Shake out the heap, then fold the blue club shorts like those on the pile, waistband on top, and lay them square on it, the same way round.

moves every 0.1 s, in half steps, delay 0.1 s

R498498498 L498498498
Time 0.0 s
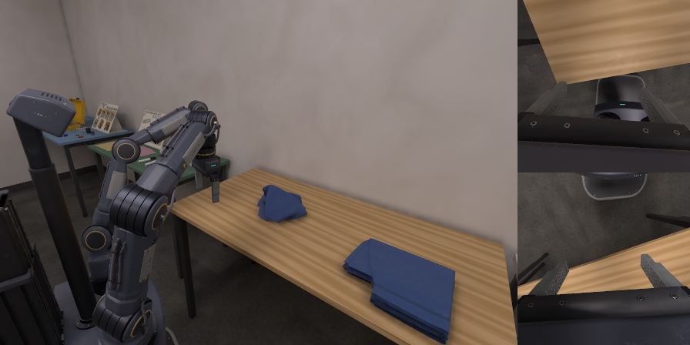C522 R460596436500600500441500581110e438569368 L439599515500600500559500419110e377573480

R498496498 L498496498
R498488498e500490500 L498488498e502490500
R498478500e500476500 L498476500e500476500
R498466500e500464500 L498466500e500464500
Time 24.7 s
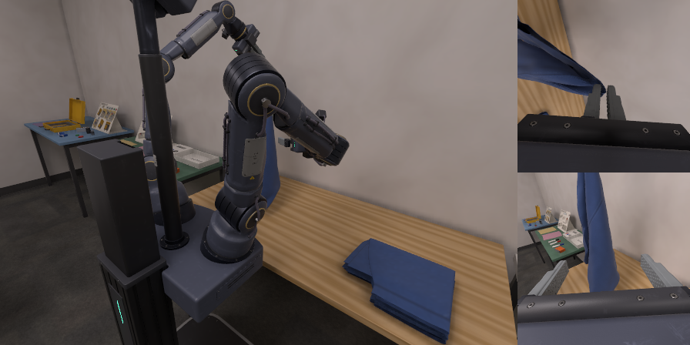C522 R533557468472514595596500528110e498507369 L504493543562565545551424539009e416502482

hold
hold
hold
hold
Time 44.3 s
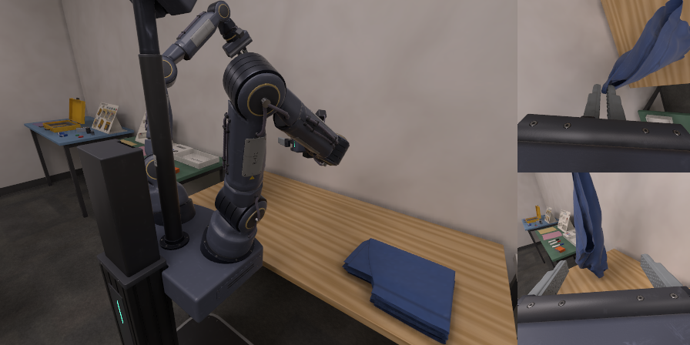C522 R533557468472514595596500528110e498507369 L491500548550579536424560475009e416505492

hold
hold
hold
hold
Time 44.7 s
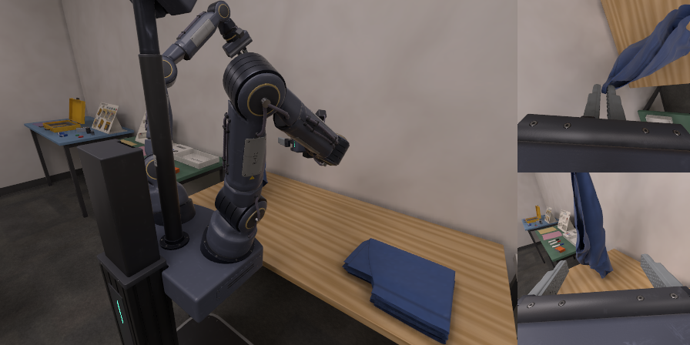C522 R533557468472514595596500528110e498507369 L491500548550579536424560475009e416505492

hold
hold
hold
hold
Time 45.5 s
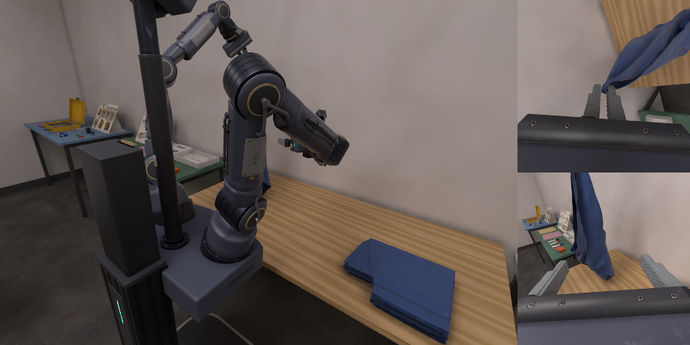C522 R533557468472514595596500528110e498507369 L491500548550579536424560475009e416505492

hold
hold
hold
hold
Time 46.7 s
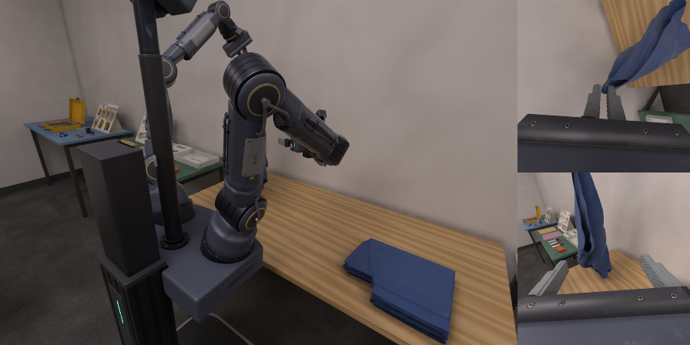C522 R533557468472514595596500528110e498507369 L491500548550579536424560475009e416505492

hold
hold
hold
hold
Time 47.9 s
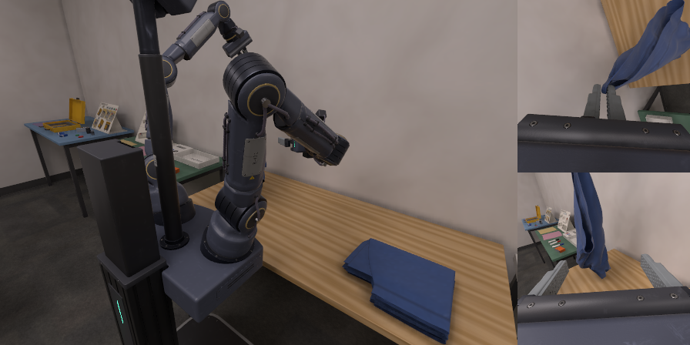C522 R533557468472514595596500528110e498507369 L491500548550579536424560475009e416505492

hold
hold
hold
hold
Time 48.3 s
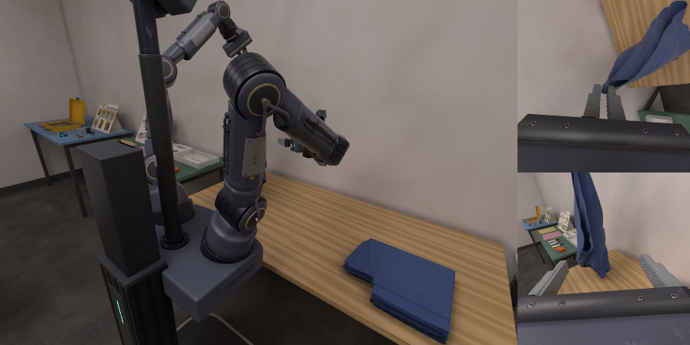C522 R533557468472514595596500528110e498507369 L491500548550579536424560475009e416505492

hold
hold
hold
hold
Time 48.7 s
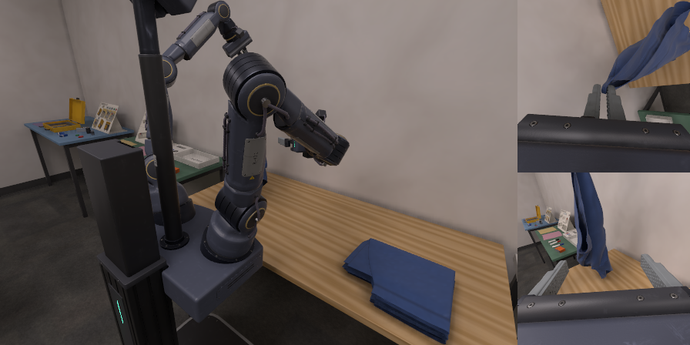C522 R533557468472514595596500528110e498507369 L491500548550579536424560475009e416505492

hold
hold
hold
hold
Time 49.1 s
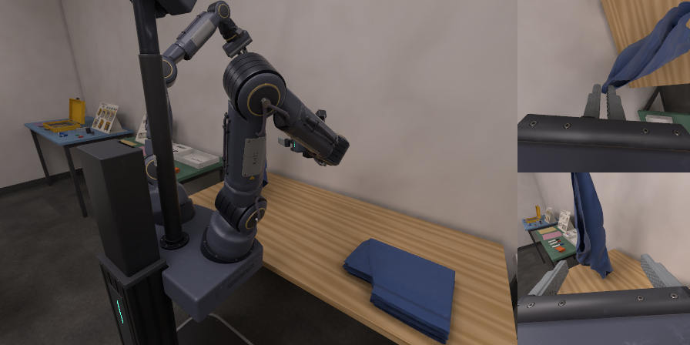C522 R533557468472514595596500528110e498507369 L491500548550579536424560475009e416505492

hold
hold
hold
hold
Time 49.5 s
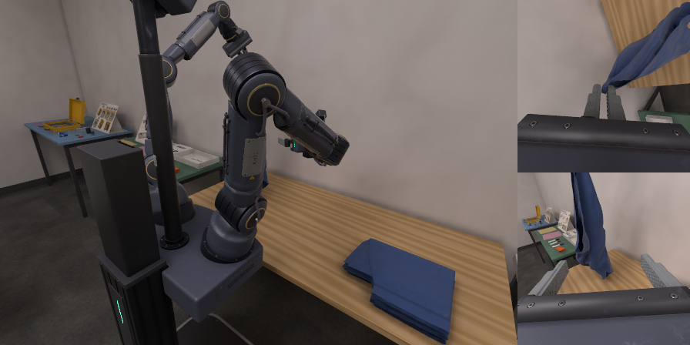C522 R533557468472514595596500528110e498507369 L491500548550579536424560475009e416505492

hold
hold
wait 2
R486504501500502500500
R472508505500504500495
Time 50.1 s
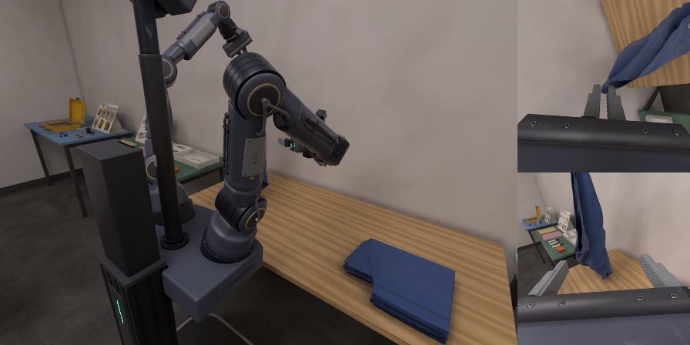C522 R532557468473514595596500528110e498507369 L492500548550579536424560475009e416505492

R455512512498508500500
R443518517496510500490
R433524525496510500500
R426528532496512498495
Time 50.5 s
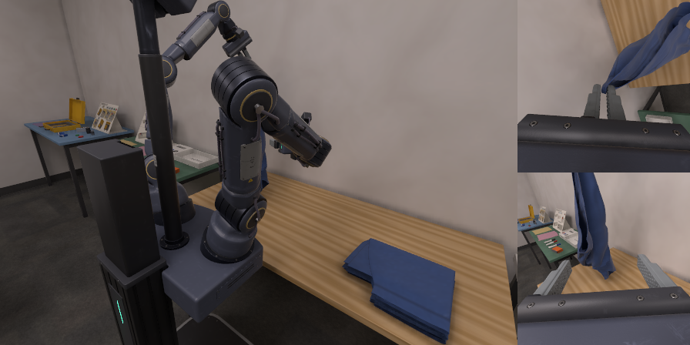C522 R521561472479516596598501522100e493510363 L491499548550579536424560475009e416505492

R424530538496514498500
R428530539496516500495
R440528535496514500500e517492515
R448526534496510500500e512484535
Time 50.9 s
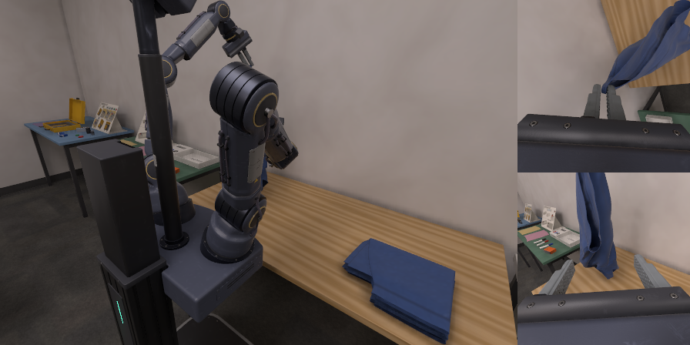C522 R507567480489519598599500511090e495510362 L491499548550579536424560475009e416505492

R456522530496510500495e510480543 Le504498494
R469514523498508500500e508484534
R479508513498504500500e509488526
R483508511498502500500e511492523
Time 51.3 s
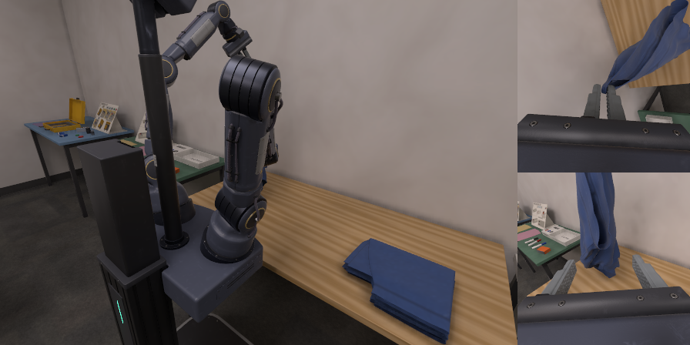C522 R500571485494521597600500506085e497507369 L491500548550579536424560475009e416505491

R483506511500504500500e511492523
R483506511500504500500e505492522
R486502509500504500500e483490523
R486504509500504500500e462486530
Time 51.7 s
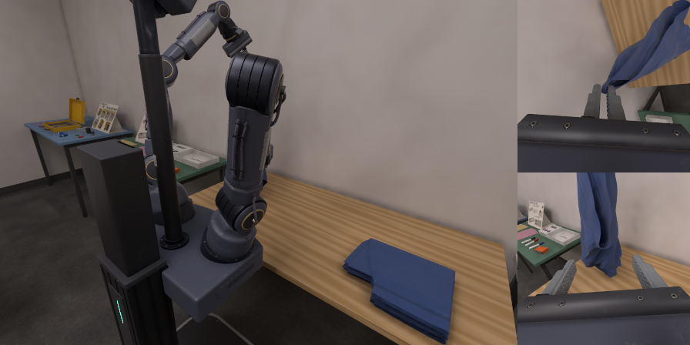C522 R497572488497522598600500503085e497505374 L491500548550579536424560475009e416505491

R483506513500504500495e446484539
R481510519498504500500e435484551
R481512525e423488556
R483514525498504500500e417496560
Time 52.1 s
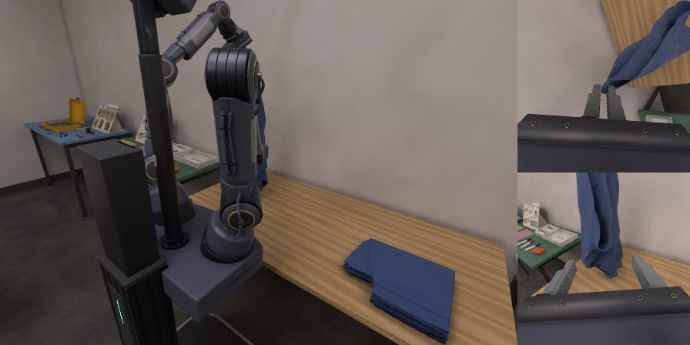C522 R494574492500523597600500500080e483502384 L491499548550579536424560475009e416505491

R483514525498504500500e413504558
R482514531498504500495e405510561
R484518543496506500500e390524573
R488518543496506500495e403530567
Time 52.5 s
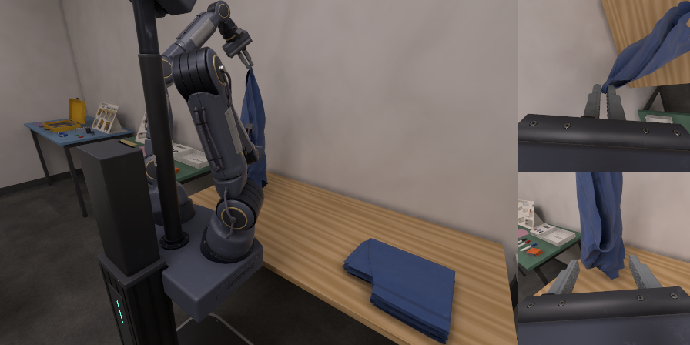C522 R491578500504525597600500496075e462505398 L491500548550579536424560475009e416505491

R493508524e448518536
R498502504e485506511
hold
hold
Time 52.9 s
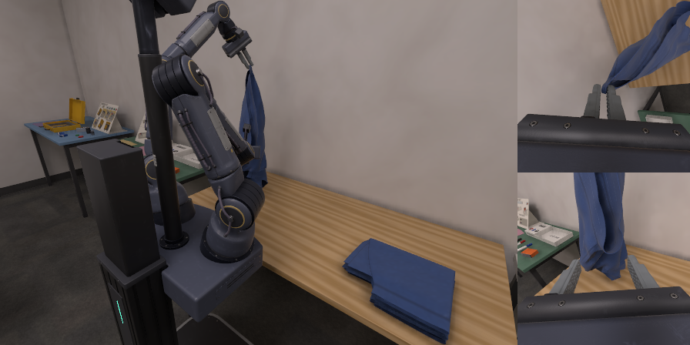C522 R490579503505526597600500495070e456507403 L491500548550579536424560475009e416505491

hold
hold
hold
R500498496
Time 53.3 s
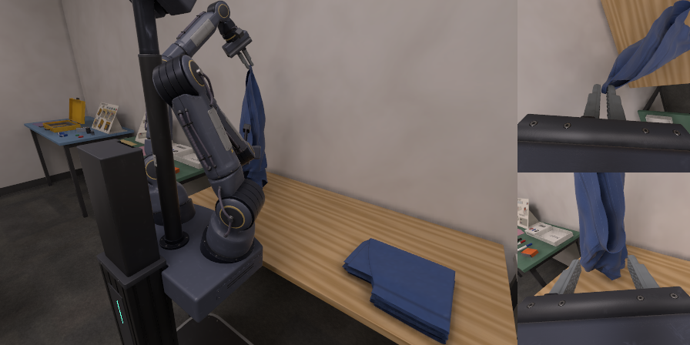C522 R490579503505526597600500495070e456507403 L491500549550579536424560475009e416505491

R498496494
hold
hold
hold
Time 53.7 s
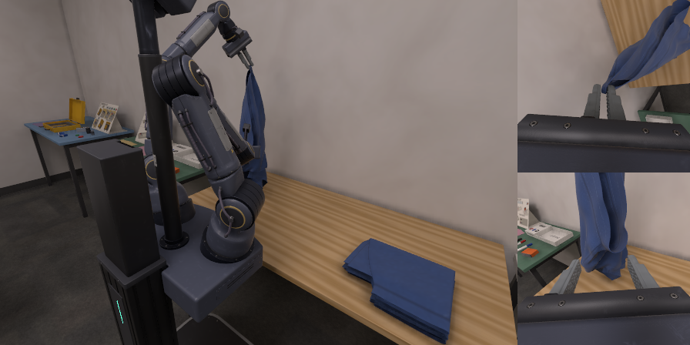C522 R490579503505526597600500495070e456507402 L491500548550579536424560475009e416505491

hold
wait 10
R498500496
R492500496498498504500
R484502491494496510500e519492479
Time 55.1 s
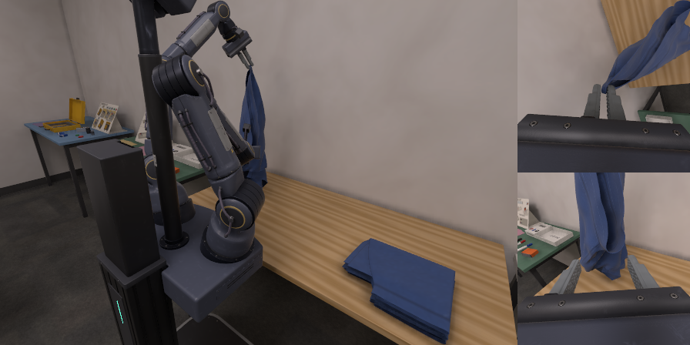C522 R490579503505526597600500495070e457507401 L491500549550579536424560475009e416505491

R477504487487494513500e528490467
R471508481483492515500e536488458
R467510474479492519500e552488450
R469512468477494521500e567488445
